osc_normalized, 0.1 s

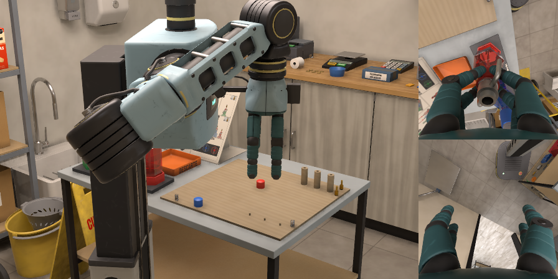R 240 -340 487, 0 0 -100, 0 100 0, 112, tips 19 -66 131, 19 66 131, -19 66 131, -19 -66 131. L -176 618 215, 0 0 -100, -76 -64 0, 4, tips 20 9 129, 19 -11 129, -19 -16 130, -19 15 130. Base. Camera 257 -1265 839, -11 94 -33, 99 11 -1

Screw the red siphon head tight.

[0.000, 0.000, 0.000, 0.000, 0.000, 0.000, -1.00, 0.000, 0.000, 0.000, 0.000, 0.000, 0.000, 0.000, 0.000, 0.000, 0.000, 0.000, 0.000, 0.005, 0.000, 0.000, 0.001, -0.003, -0.299, 1.00, 0.000, 0.000, 0.000, 0.000, 0.000, 0.000, 0.000, 0.000, 0.000, 0.000, 0.000, 0.000, 0.000, 0.000, 0.000]
